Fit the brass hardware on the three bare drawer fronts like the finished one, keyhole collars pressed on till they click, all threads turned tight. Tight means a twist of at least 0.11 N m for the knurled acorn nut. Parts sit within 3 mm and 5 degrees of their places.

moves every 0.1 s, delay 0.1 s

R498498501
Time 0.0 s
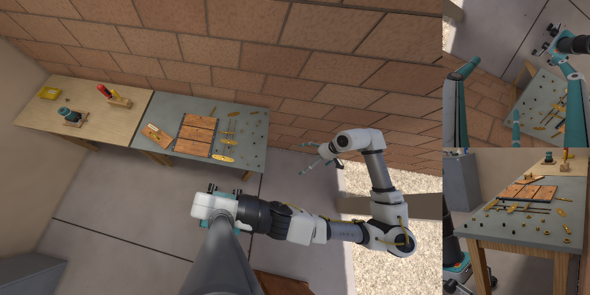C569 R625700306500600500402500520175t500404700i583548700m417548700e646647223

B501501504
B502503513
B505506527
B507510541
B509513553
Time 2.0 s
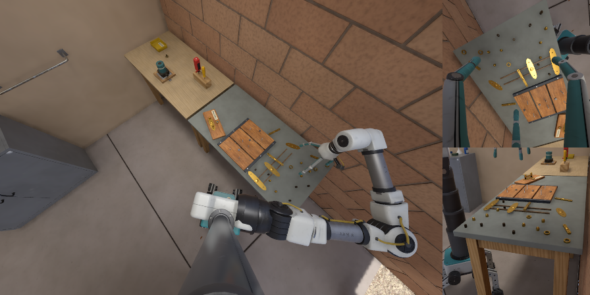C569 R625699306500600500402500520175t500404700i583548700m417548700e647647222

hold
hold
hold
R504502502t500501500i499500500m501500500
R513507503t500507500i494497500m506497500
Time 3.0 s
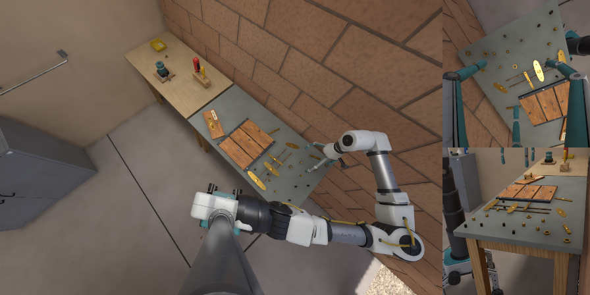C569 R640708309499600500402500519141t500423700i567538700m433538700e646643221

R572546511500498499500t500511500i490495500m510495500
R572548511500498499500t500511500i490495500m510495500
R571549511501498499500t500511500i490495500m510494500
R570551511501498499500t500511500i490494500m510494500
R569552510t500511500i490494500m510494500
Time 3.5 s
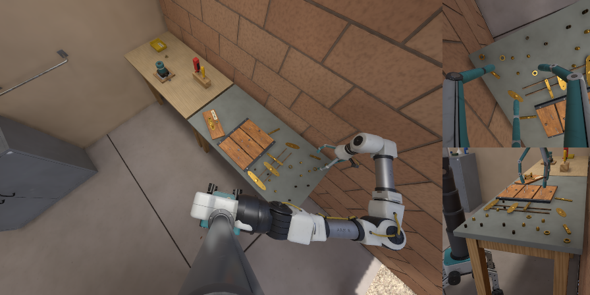C569 R667727314499600500401499517104t500442700i551530700m449529700e646657227

R567555510500498499500t500511500i490494500m510494500
R565557510t500512500i490494500m510494500
R561560510500498498500t500512500i490494500m510494500
R557561510500498498500t500512500i490494500m510494500
R548560508500498498500t500512500i489494500m511494500
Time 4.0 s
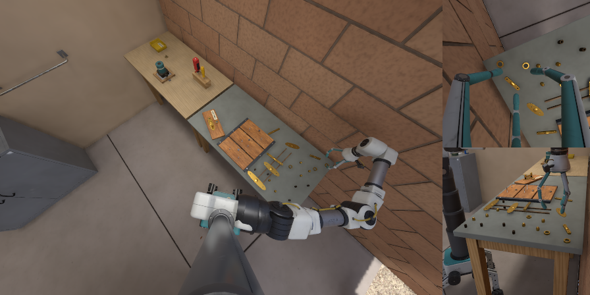C569 R693749318499600500401499515066t500462700i535520700m465520700e643674243

R537555506t500512500i489494500m511494500
R524547504500498498500t500506500i495497500m505497500
R513537502t500504500i495497500m505497500
R506526501t500507498i492495498m508495498
R502516500t500501500i498499500m502499500
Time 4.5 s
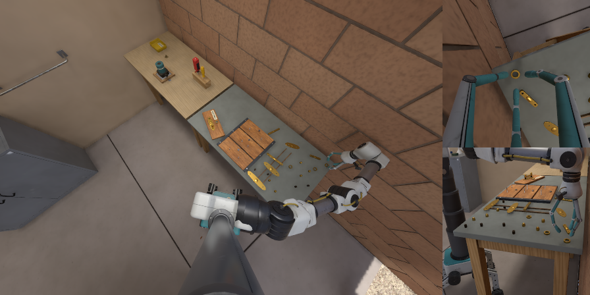C569 R703767320499600500401499513038t500475699i522513699m478513699e639680257

R499508500i501500500
hold
Rt500499500
hold
hold
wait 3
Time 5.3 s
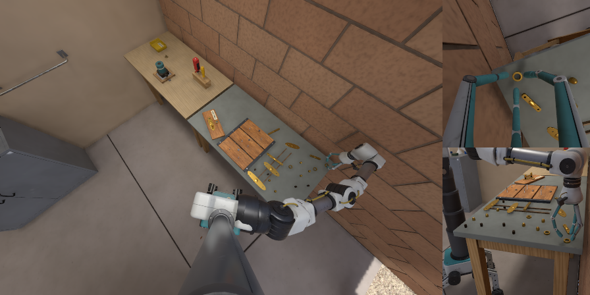C569 R704770320500600500401500512040t500474700i523513699m477513700e638681259

hold
R496496497
R495495496
hold
hold
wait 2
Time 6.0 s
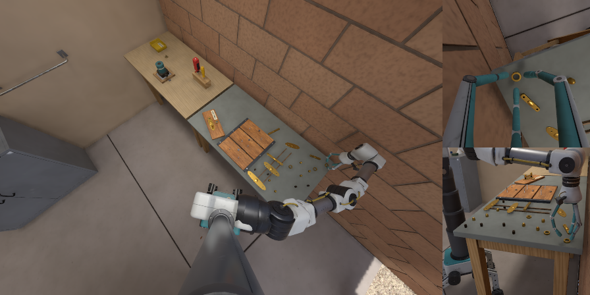C569 R703769320500600500401500512040t500474700i523513699m477513700e639681257

R497498498500500500500
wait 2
R498500499
R498502500
R498504500500500500500
R497505500
R497506499
R497506498
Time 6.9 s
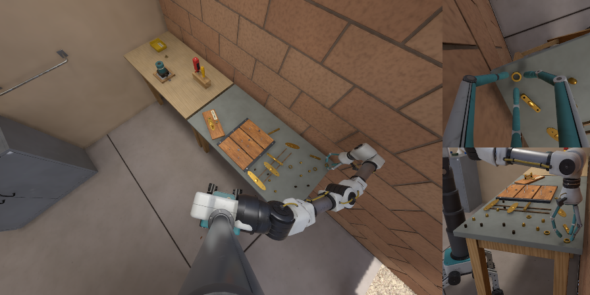C569 R703771320500600500401500512040t500474700i523513699m477513700e638681259

R497506498
R497506498
R497506498
R497506498
R497505498
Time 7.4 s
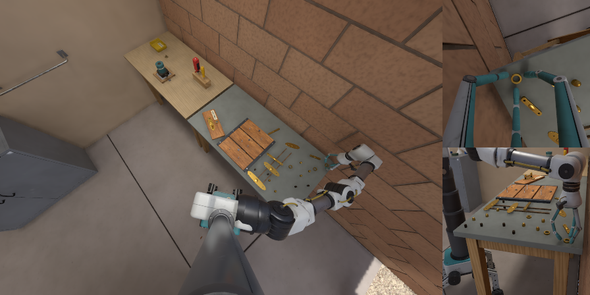C569 R703774320500600500401500512040t500474700i523513699m477513700e637682261

R497504498
R498503498
R498503498
R497498498
hold
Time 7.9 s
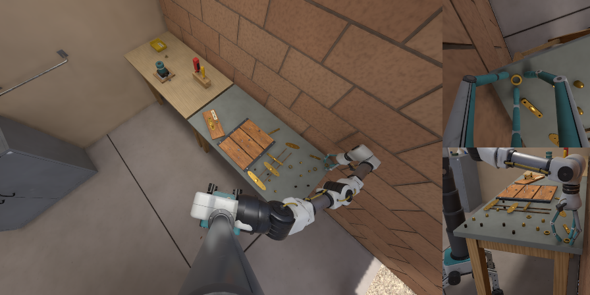C569 R704776321500600500401500512040t500474699i523513699m478514699e637682262

Ri499500500
hold
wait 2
R498498498
R498499498t500503500i498499500m502499500
Rt500505500i496498500m504497500
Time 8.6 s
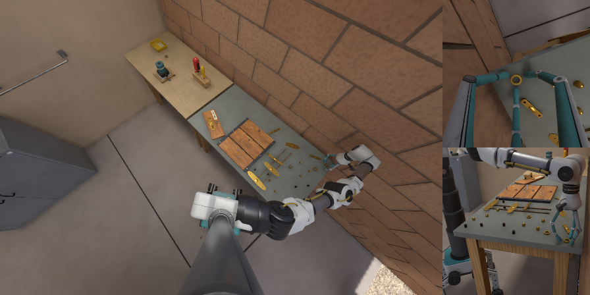C569 R704775320500600500401500512040t500474700i522513699m477513700e637682262

Rt500505500i496498500m504497500
Rt500505500i496498500m504497500
Rt500505500i496498500m504498500
Rt500505500i496497500m504498500
Rt500505500i496497500m504498500
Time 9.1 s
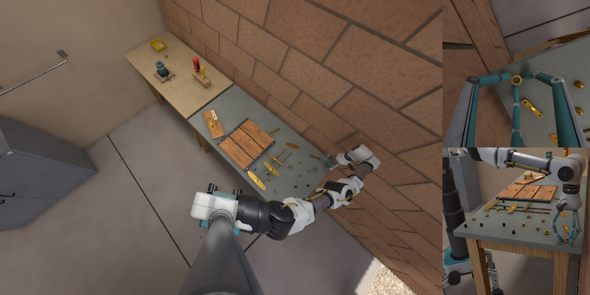C569 R704775320500600500401500512026t500481700i517511699m483510699e637682262

Rt500502499i499499499m502499499
Rt500505498i494496498m507496498
hold
Rm506496498
R497499498m505497498
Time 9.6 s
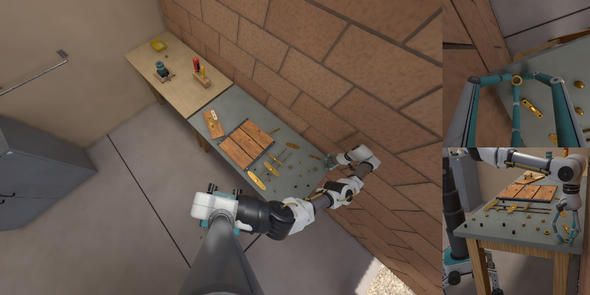C569 R704775320500600500401500512024t500482699i516510699m484509699e637682262

hold
hold
R493493500
R488487504
R477481510
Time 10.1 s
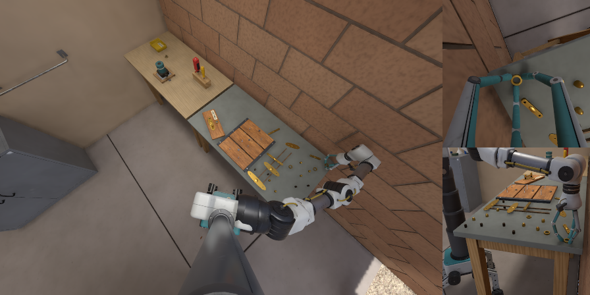C569 R703775321500600500401500512024t500482699i516510699m484509699e637682260

R465478517
R448479526
R436480533
R427483539
R423485541
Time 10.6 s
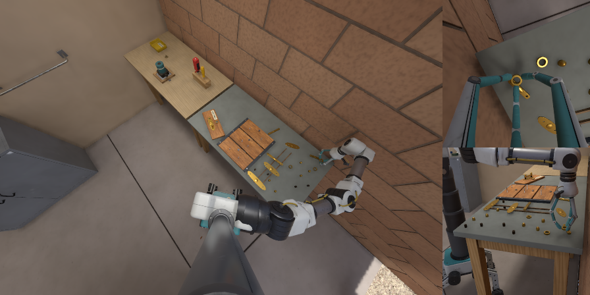C569 R685768331501600500401501512024t500482699i516510699m484509699e638684254

R422488542500499501500
R421490542
R422492542
R422492542e484518529
R422494542i493496498m506498499
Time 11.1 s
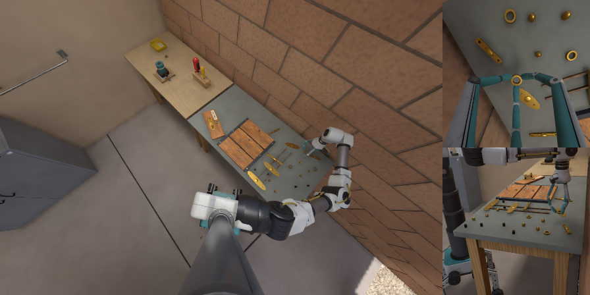C569 R656765347500600500401500512024t500482699i516510699m484509699e635688259

R422494542
R422495543
R422496542
R422497543
R422498542
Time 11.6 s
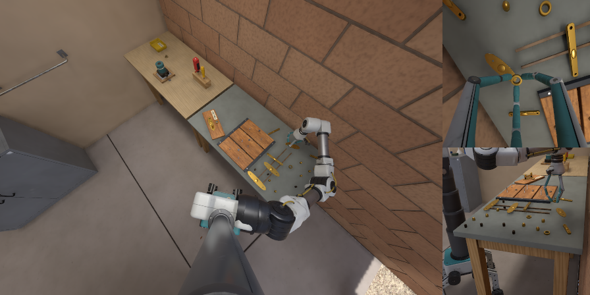C569 R627764363500600500401500512024t500483699i516510699m484510700e627694273

R422498543
R423499543
R423500542500499500500
R424501542
R429502538
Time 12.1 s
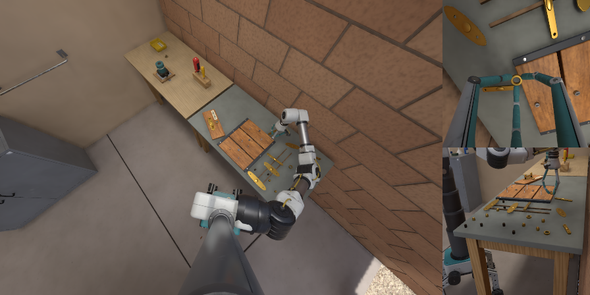C569 R601764377500600499401500511024t500483699i516510699m484510700e616697287

R438503533
R450503526e465502529
R462504520
R474504513
R484504508
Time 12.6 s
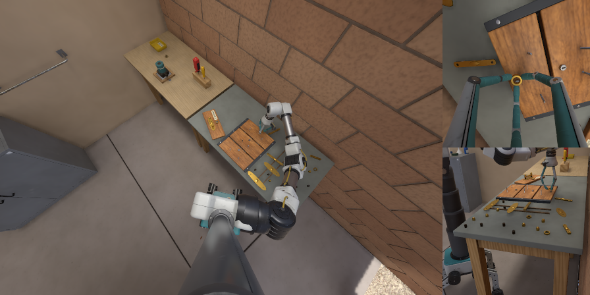C569 R580766389500600499401500511024t500483699i516510699m484510700e601698302

R491502503501500500500
hold
hold
hold
hold
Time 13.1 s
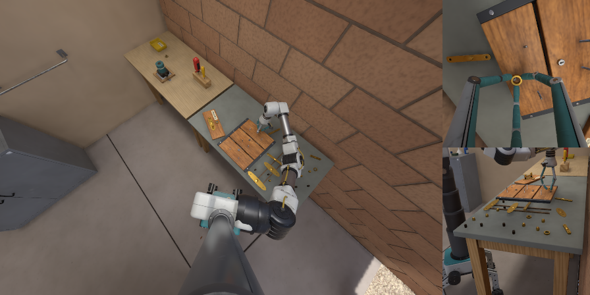C569 R578767390500600500401500511024t500483699i516510699m484510700e599698303

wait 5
Rt500504499i493497498m506496498
R500499500
hold
hold
R499499500
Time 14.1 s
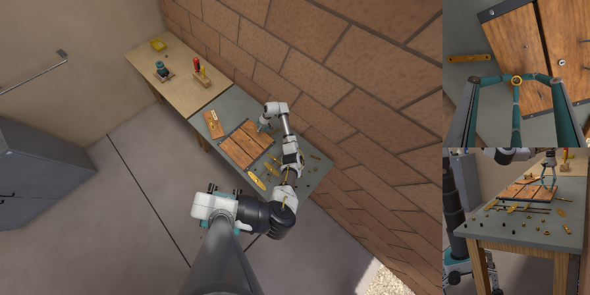C569 R579767390500600500401500511024t500483699i515511699m483509699e599698303

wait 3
R501499500i494495498m507498498
R503499502
R505500503
R503501503
R502503501
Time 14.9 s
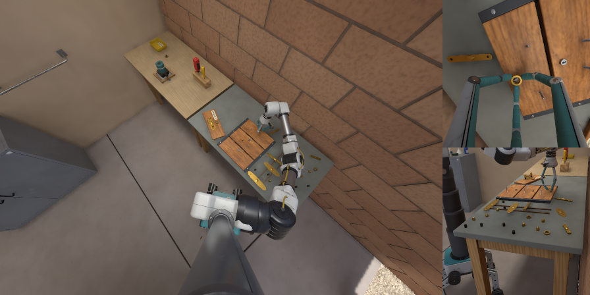C569 R580767391500600500401500511024t500482699i516510699m484510699e599697303

R500505500
R500506499
R499507499
R499506499
hold
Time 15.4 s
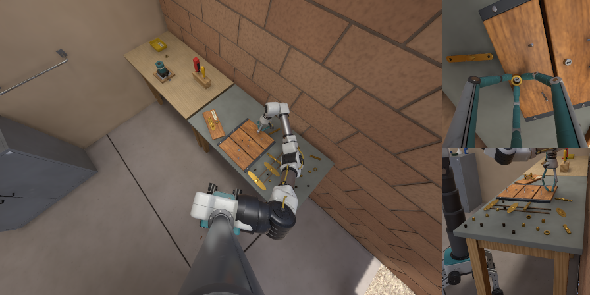C569 R580769392500600500401500511024t500483699i516510699m484510699e598698303

R499503499
Rt500503499i494497498m505497498
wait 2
Rt500502500i497498499m503498499
Rt500501500i499500500m501500500
Rt500499500i501500500m499501500
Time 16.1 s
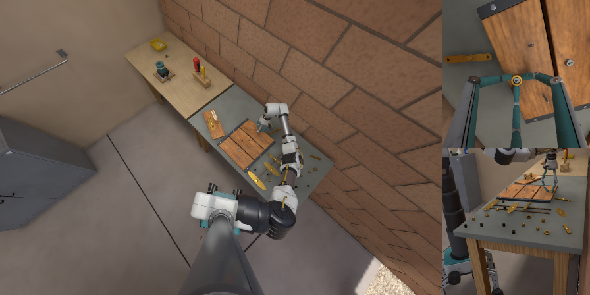C569 R580771392500600500401500511028t500481699i518511699m483511699e598698303

Rt500498500i501501500m499501500
Rt500498500i502501500m498501500
hold
R498497499m499500500
R498492499
R498489499t500505500i496497500m504497500
hold
R498493499t500505500i496497500m504498500
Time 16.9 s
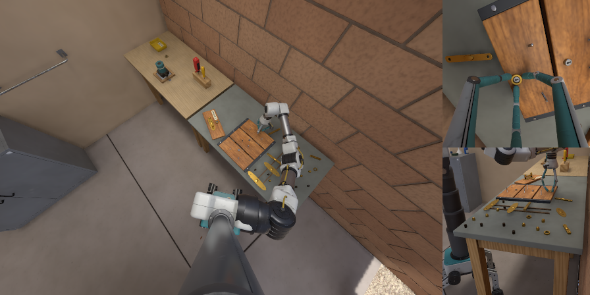C569 R580769392500600500401500511022t500484699i516509699m484509699e599698303

R498496499499500500500t500503500i496498500m504498500
Ri498499500m502499500
Rt500505498i494496498m506496498
Rt500501500i499500500m500499500
Rt500503499i495497499m504497499
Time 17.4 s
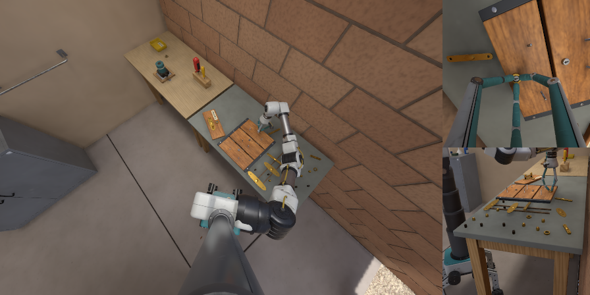C569 R580768391500600499401500511010t500489699i510506699m490506699e598697304

R499500499t500498501i501501501m499501501
R499504499
R499507499
R499509499
R499510499
R500512499i501501501m499501501
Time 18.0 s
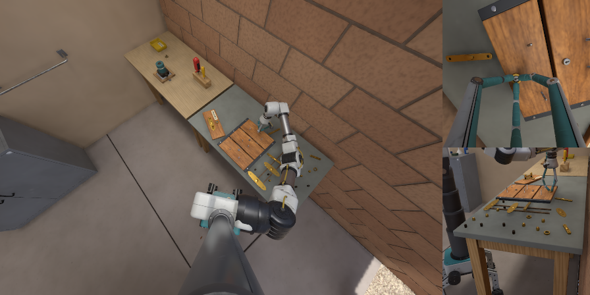C569 R580769392500600500401500511011t500487699i511506699m490506698e598697305

R500512499
R500512499t500502499i498499500m501499500
Rt500505499i495498499m504498499
hold
hold
